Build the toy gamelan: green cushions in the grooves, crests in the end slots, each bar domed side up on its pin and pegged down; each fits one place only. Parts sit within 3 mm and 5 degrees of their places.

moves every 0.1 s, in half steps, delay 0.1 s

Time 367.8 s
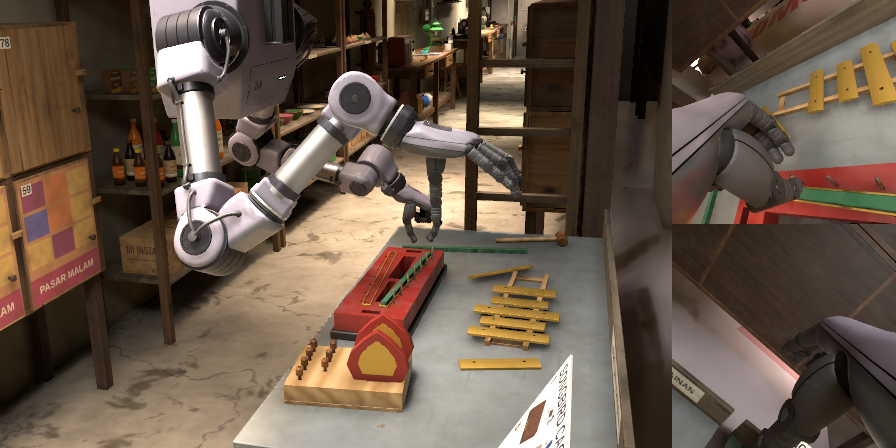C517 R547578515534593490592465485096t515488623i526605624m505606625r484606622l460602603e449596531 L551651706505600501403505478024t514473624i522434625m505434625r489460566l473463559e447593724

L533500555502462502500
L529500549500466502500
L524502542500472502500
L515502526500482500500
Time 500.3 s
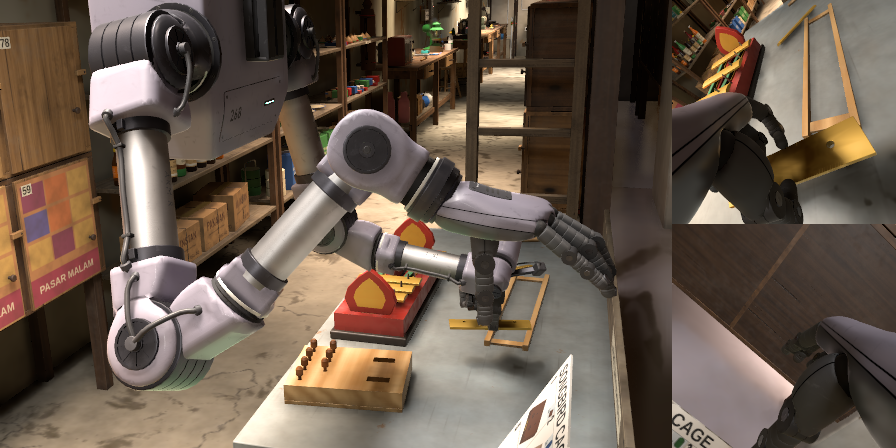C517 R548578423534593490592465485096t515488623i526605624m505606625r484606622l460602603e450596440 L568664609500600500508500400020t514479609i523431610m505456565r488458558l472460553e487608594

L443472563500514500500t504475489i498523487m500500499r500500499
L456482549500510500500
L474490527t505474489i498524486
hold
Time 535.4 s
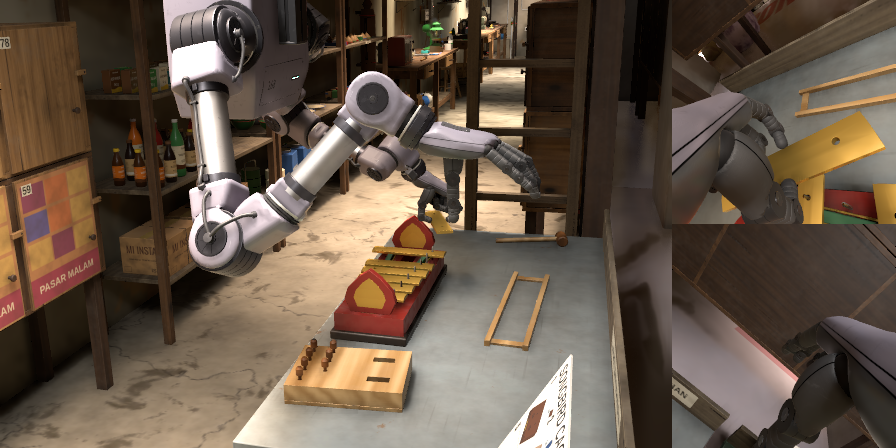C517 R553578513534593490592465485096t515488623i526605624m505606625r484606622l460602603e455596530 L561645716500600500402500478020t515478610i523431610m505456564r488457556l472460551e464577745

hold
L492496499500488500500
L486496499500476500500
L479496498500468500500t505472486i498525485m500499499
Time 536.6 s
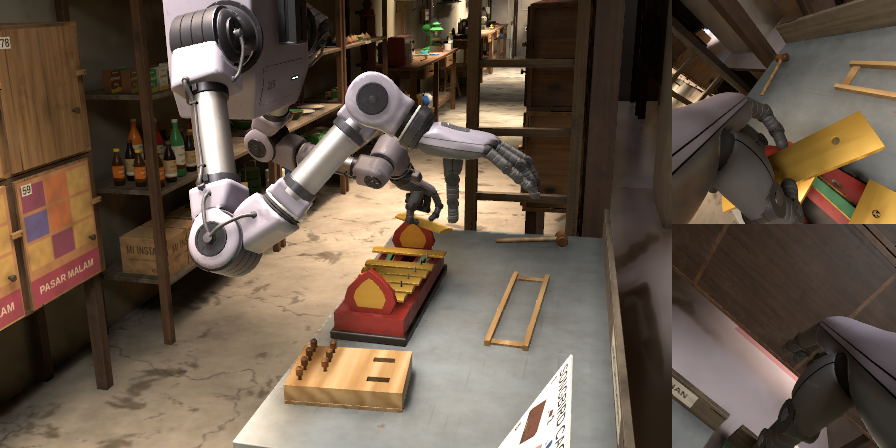C517 R553578513534593490592465485096t515488623i526605624m505606625r484606622l460602603e455596530 L550646715500600500429501430020t515478610i523430610m505455563r488457556l472460551e454592724

L475506498500462500500
L477508498500462500500
L477510498500462500500
L475514498500462502500
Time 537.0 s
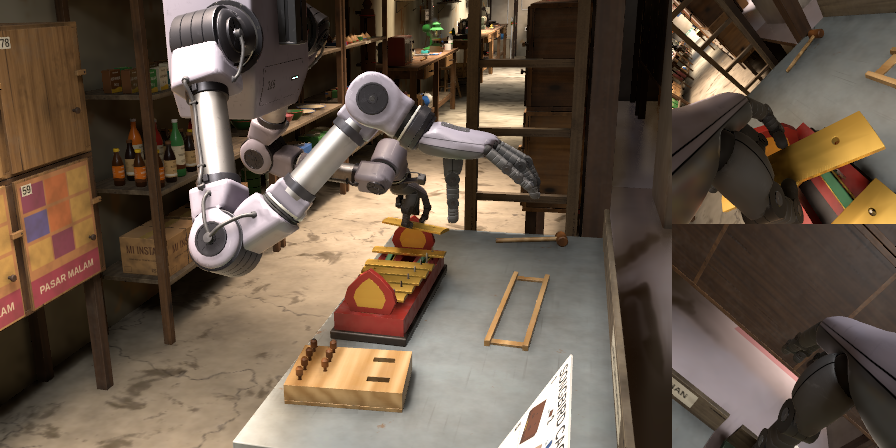C517 R553578513534593490592464485096t515488623i526605624m505606625r484606622l460602603e455596530 L544648714501600500453500411020t515478610i523430610m505455563r488457556l472460551e453598711

L475518498500464502500
L477530498500466500500
L482538499500470500500
L490544500500480500500
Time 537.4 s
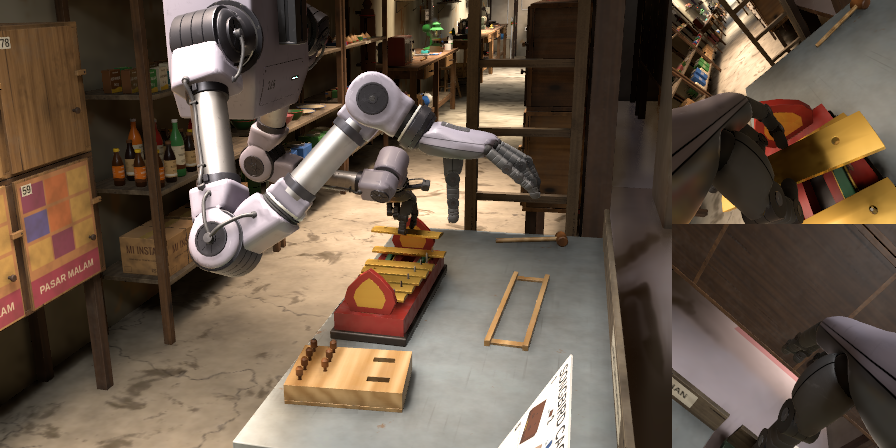C517 R553578513534593490592465485096t515488623i526605624m505606625r484606622l460602603e455596530 L539653713500600500478500402020t515478610i523430610m505455563r488457556l472460551e453601704

L498538500
L500522500t506472485
L500506500
hold
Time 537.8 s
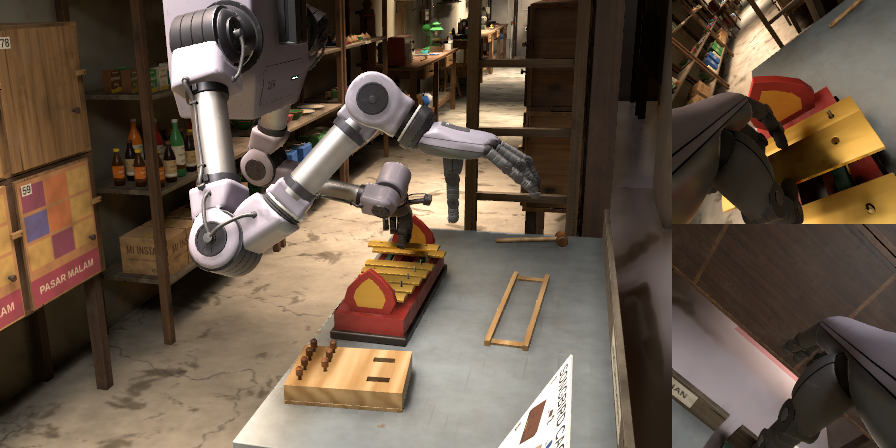C517 R553578513534593490592465485096t515488623i526605624m505606625r484606622l460602603e455596530 L538660713500600500484500401020t515478610i523430610m505455563r488457556l472460551e454601702

hold
hold
hold
L500496502
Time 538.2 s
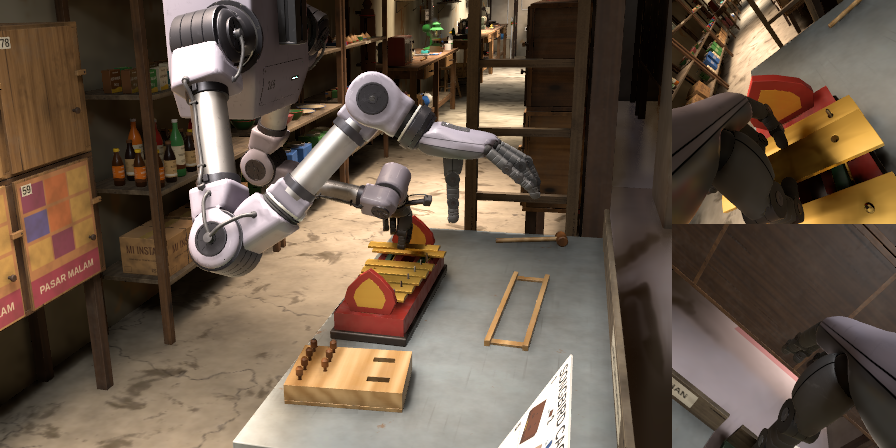C517 R553578513534593490592465485096t515488623i526605624m505606625r484606622l460602603e455596530 L538660713500600500483500401020t515477610i523430611m505455563r488457556l472460551e454601702

L503496504
hold
hold
hold
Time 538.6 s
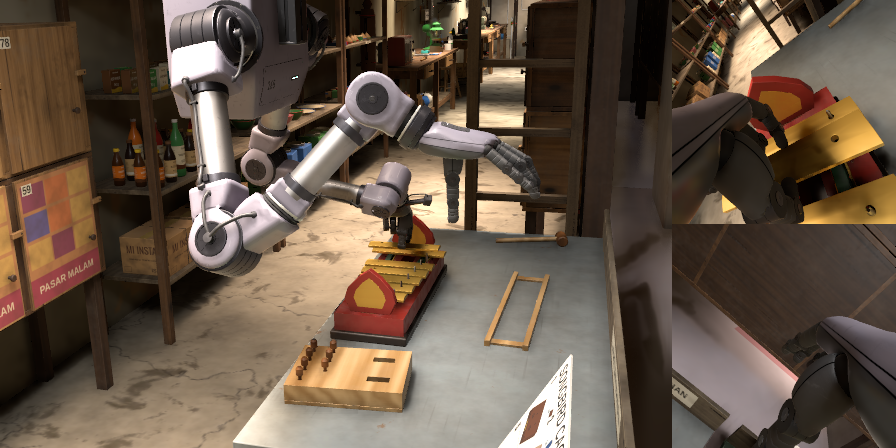C517 R553578513534593490592465485096t515488623i526605624m505606625r484606622l460602603e455596530 L539660714500600500483500401020t515477610i523430611m505455563r488457556l472460551e454601703

L500504498
L499512496498500502500
L499514496
L502508500
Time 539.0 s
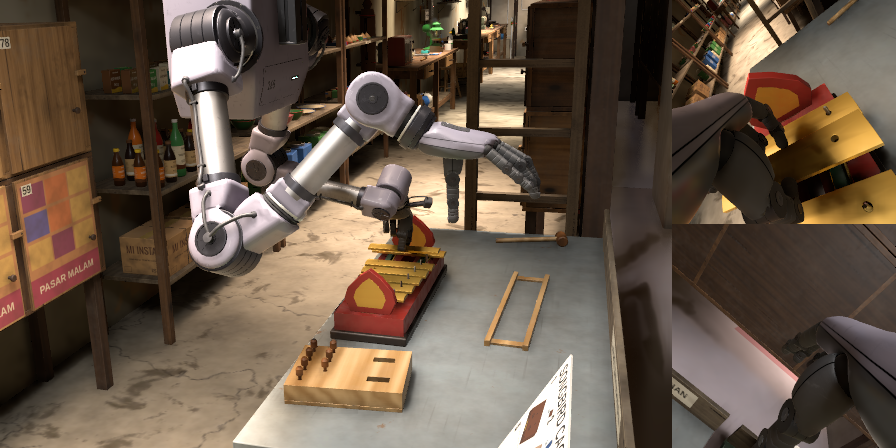C517 R553578513534593490592465485096t515488623i526605624m505606625r484606622l460602603e455596530 L539663713499600499483499401020t515477610i523430611m505455563r488457556l472460551e455602702

L500504500
L500502500
L500502500
L502502502
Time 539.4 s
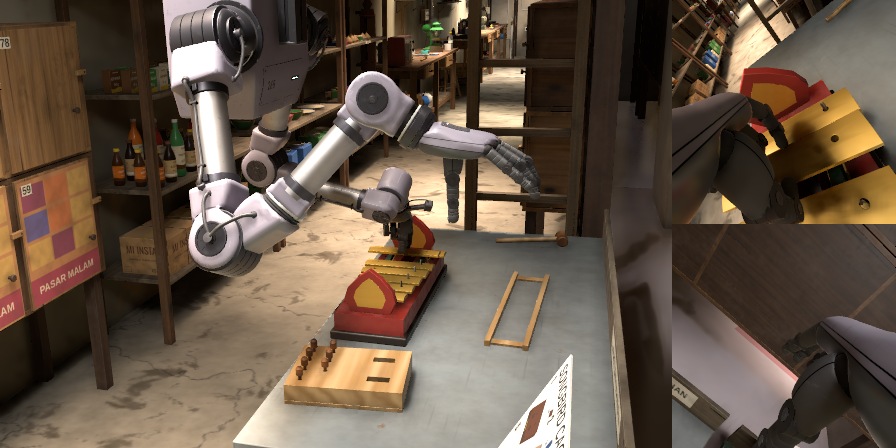C517 R553578513534593490592465485096t515488623i526605624m505606625r484606622l460602603e455596530 L539664713499600500483499401020t515477610i523430611m505455563r488457556l472460551e455602701

L503500504
L501500504t505473486i498527483
L498500502
L496502501
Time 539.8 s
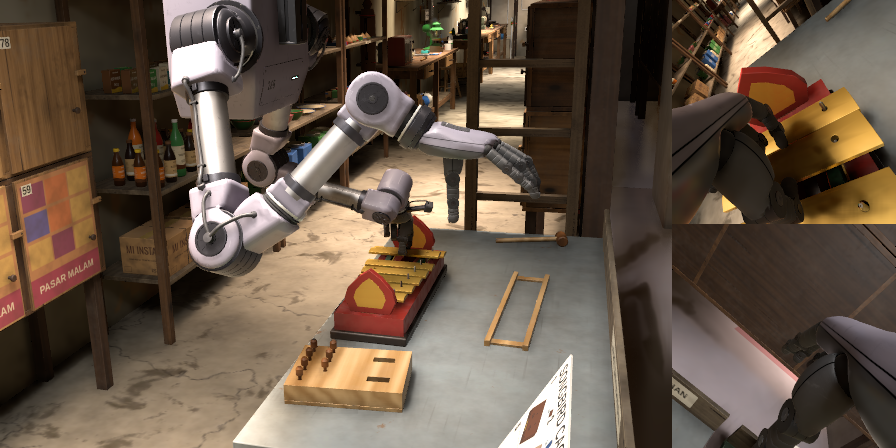C517 R553578513534593490592465485096t515488623i526605624m505606625r484606622l460602603e455596530 L539664713499600499483499401020t515477610i523430611m505455563r488457556l472460551e455602702

L500504500
L502508500
L502508500
L500508500
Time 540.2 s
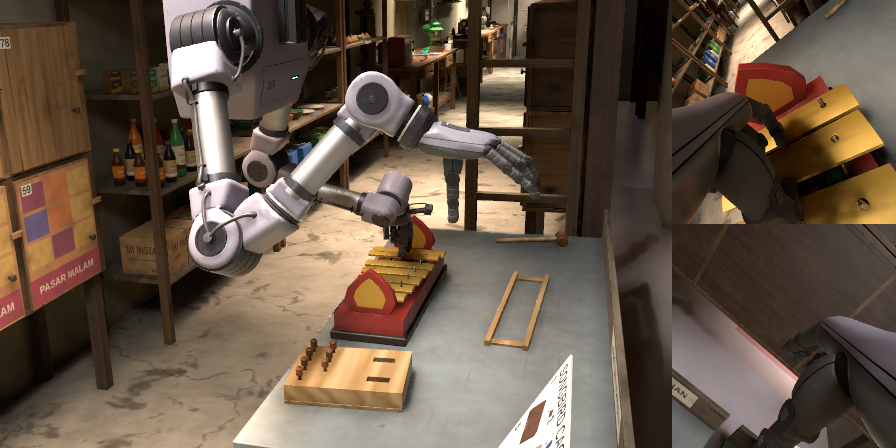C517 R553578513534593490592465485096t515488623i526605624m505606625r484606622l460602603e455596530 L539667713499600500483499401020t515477610i523430611m505455563r488457556l472460551e455602701

L502506500
L502504500
hold
hold
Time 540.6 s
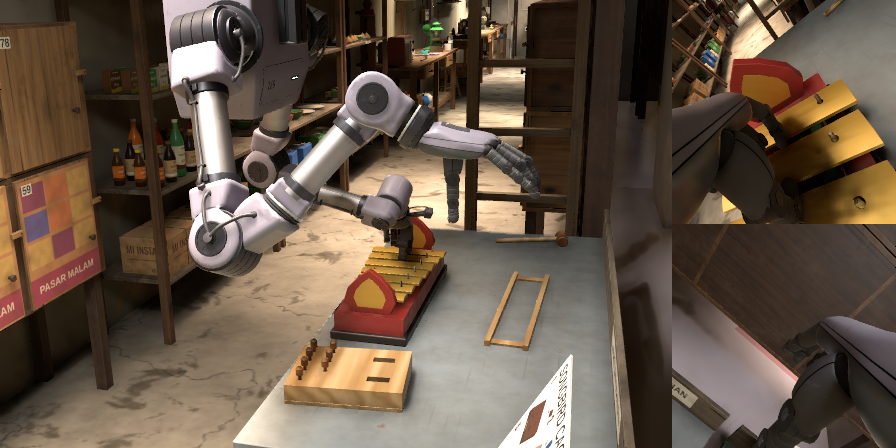C517 R553578513534593490592465485096t515488623i526605624m505606625r484606622l460602603e455596530 L539668713499600500483499401020t515477610i523430611m505455563r488457556l472460551e455602701

L500502500t503479490i498521488
L500504500t501492497i499508497
Lt500501500i500500501
Li500499501
Lt500501500i500498501
Lt500501500i500497500
Lt500503500i500496500
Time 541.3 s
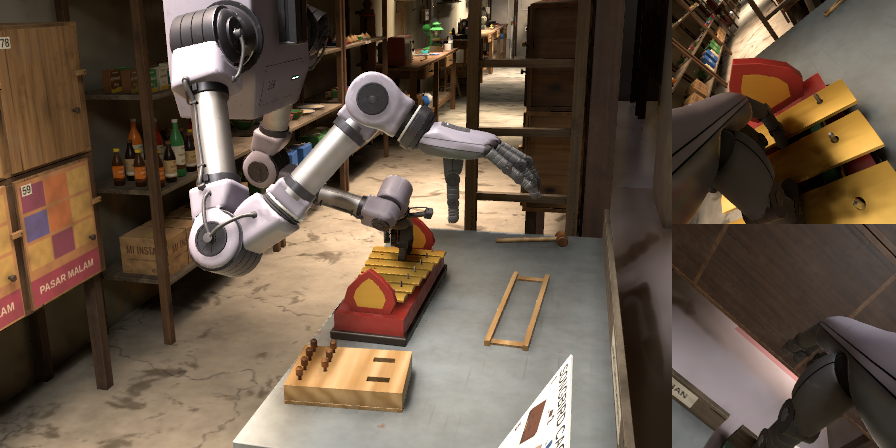C517 R553578513534593490592465485096t515488623i526605624m505606625r484606622l460602603e455596530 L539668713499600500483500401022t515479609i523428611m505455563r488457556l472460551e455602700

Li500496500
L498492500t500503500i500496500
L498474500t500503500
L500450500500502500500t500501500m500501502r500501501l500501501
L504428497500504500500t500499500i500501500m500501505r500501505l500501504
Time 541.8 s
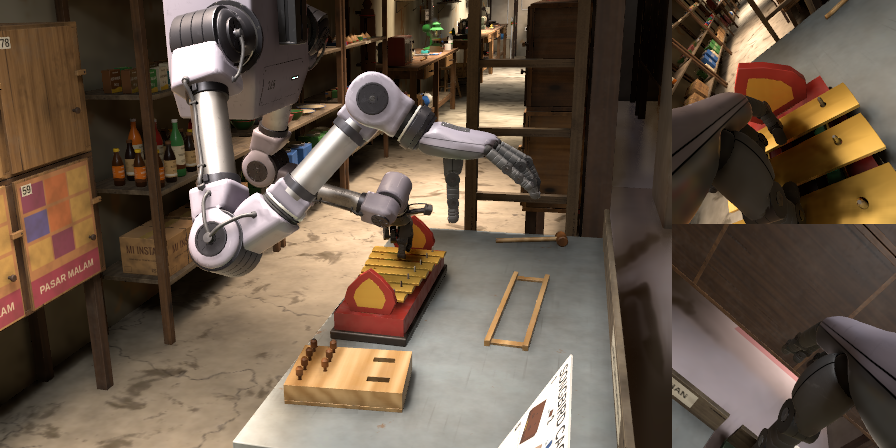C517 R553578513534593490592465485096t515488623i526605624m505606625r484606622l460602603e455596530 L539665713499600499483499401027t515482609i523425611m505455563r488457556l472460551e455602701

L507420493500512500500t500498499i500502499m500500506r500502506l501502506
L514422485500522500500m500500506r500502506l501502506
L517438481502530500500i500502499m500500506r500501505
L519458480502532500500t500499500m500501505l500501502
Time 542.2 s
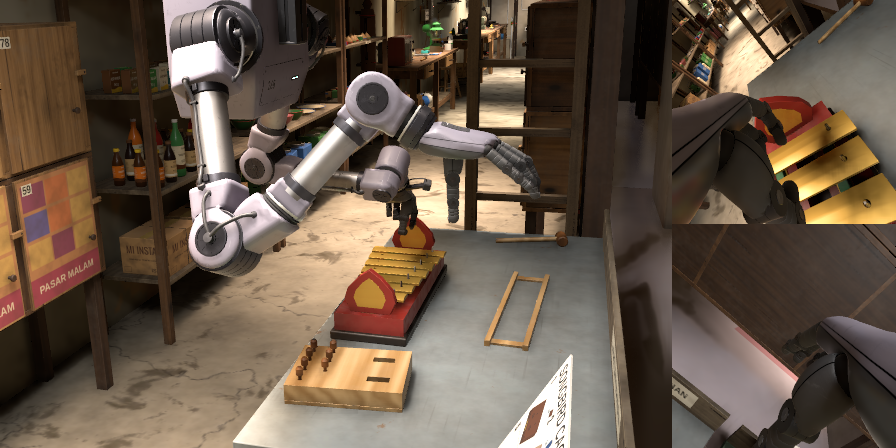C517 R553578513534593490592464485096t515488623i526605624m505606625r484606622l460602603e455596530 L541647711500600500469500405024t515480608i523427610m505456571r489460563l473462558e453601703

L517478481500528500500r500500502l500500501
L516490485500524500500r500500501l500500501
L510496488500516500500m500500501r500500501
L505498495500508500500
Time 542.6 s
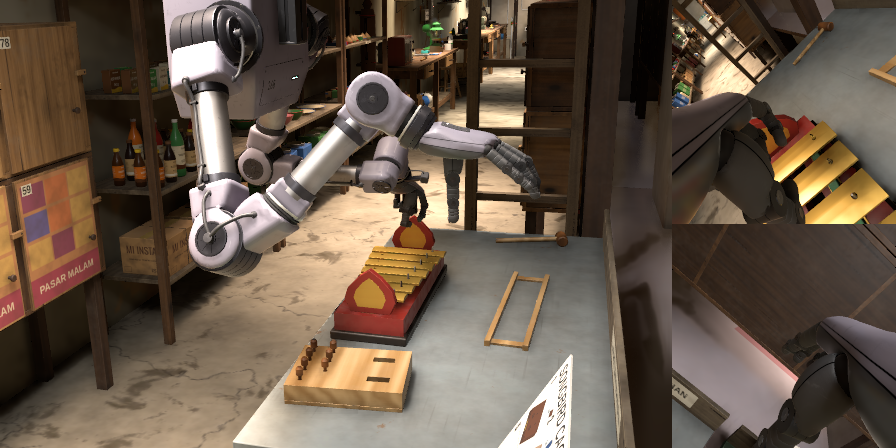C517 R553578513534593490592465485096t515488623i526605624m505606625r484606622l460602603e455596530 L544644707499600501453500412023t515480609i523427610m505456574r489460566l473463559e452601702

hold
hold
hold
hold
hold
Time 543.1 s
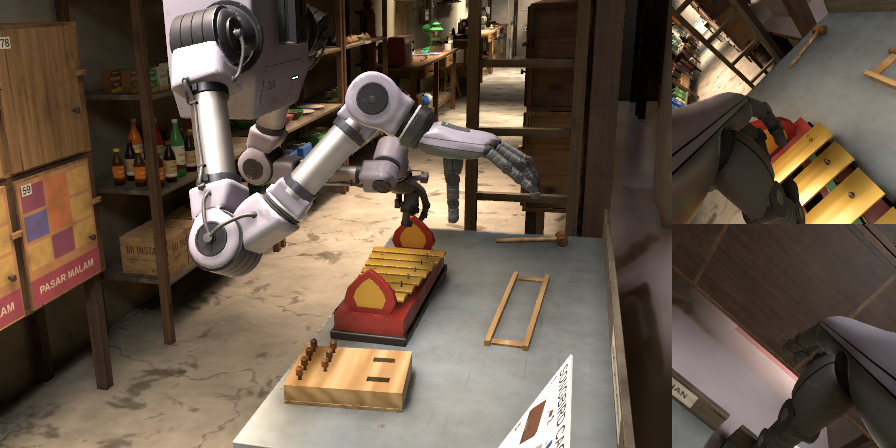C517 R553578513534593490592465485096t515488623i526605624m505606625r484606622l460602603e455596530 L544644707500600500453500412023t515480609i523427610m505456574r489460566l473463559e452601702

hold
L498502498
hold
L500500500
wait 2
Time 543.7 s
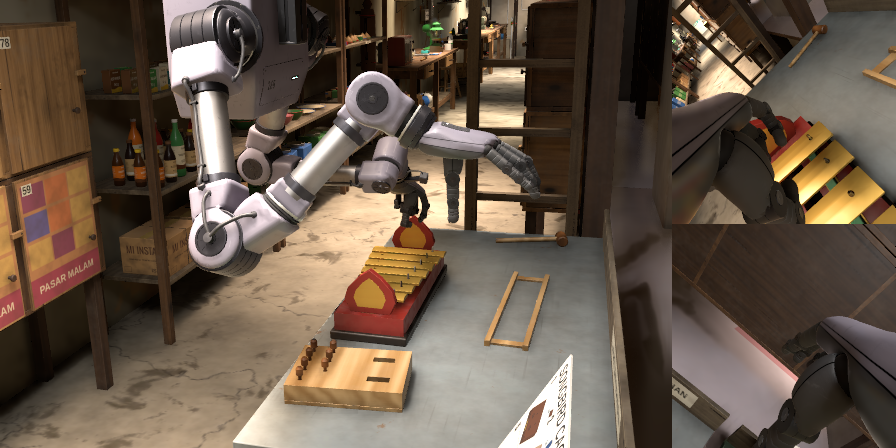C517 R553578513534593490592465485096t515488623i526605624m505606625r484606622l460602603e455596530 L544644707499600500453500412023t515480609i523427610m505456574r489460566l473463559e452601702

Lt500502503i500497505m500500504
Lt500510512i501486514m500497522
Lt500523515i502474515m500475542
Lt500527511i502475509m500451544
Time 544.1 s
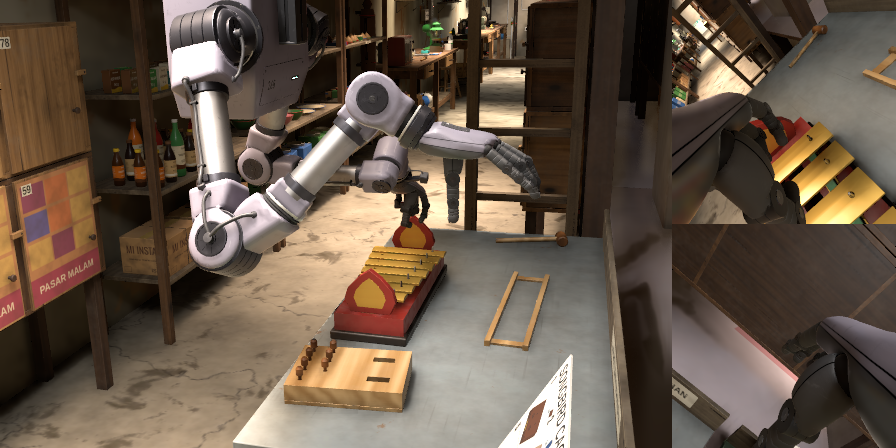C517 R553578513534593490592465485096t515488623i526605624m505606625r484606622l460602603e455596530 L544644707500600500453500412033t515485616i524418620m505456588r489460566l473463559e452601702

Lt500522503i502482501m500442528
Lm500463509
Lt500505499m500480501
hold
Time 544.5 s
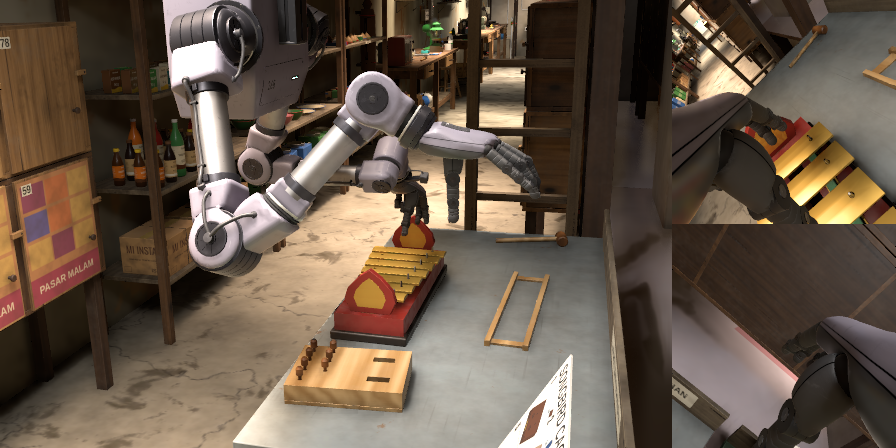C517 R553578513534593490592465485096t515488623i526605624m505606625r484606622l460602603e455596530 L544644707500600500453500412096t515510623i526395625m505400625r489460566l473463559e452601702

hold
hold
B499496500
B498488500
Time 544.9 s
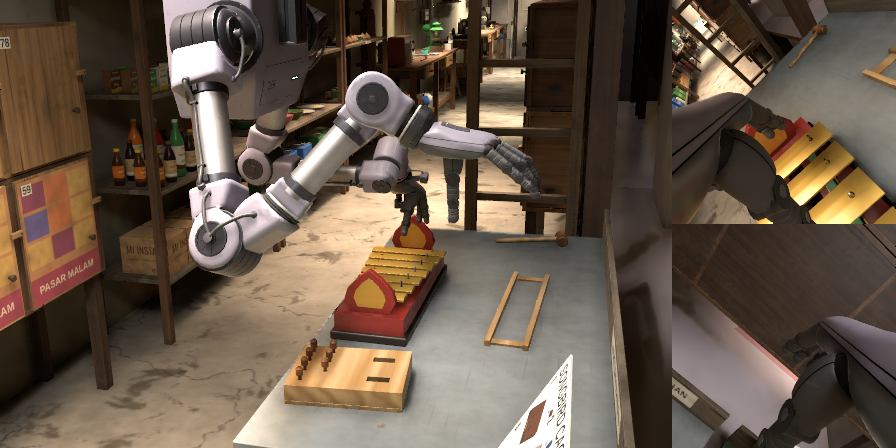C517 R553578512534593490592464485096t515488623i526605624m505606625r484606622l460602603e455596529 L544644707500600501453500412096t515512623i526394624m505394626r489460566l473463559e452601702

B496478500
B494469500
L497502496 B492461500
B491453500
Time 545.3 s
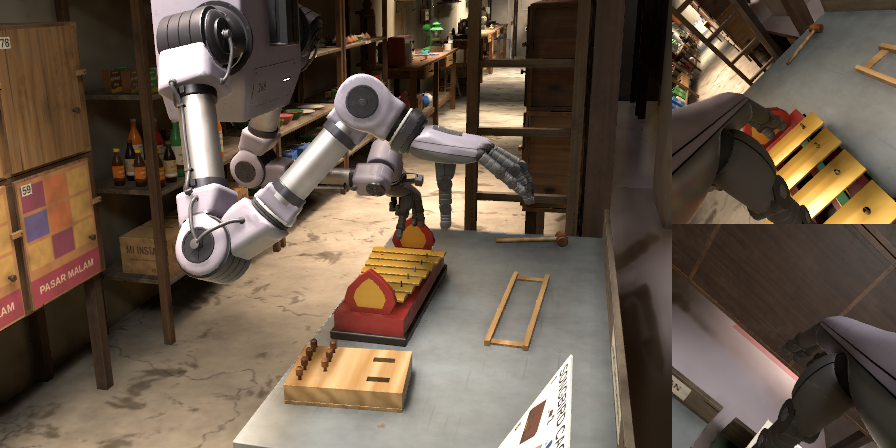C517 R549578504534593490592464485096t515488623i526605624m505606625r484606622l460602603e451596523 L540644698500600500453500412096t515512623i526394624m505394626r489460566l473463559e449601695

B489446500
B488441500
B487437500
B487432500
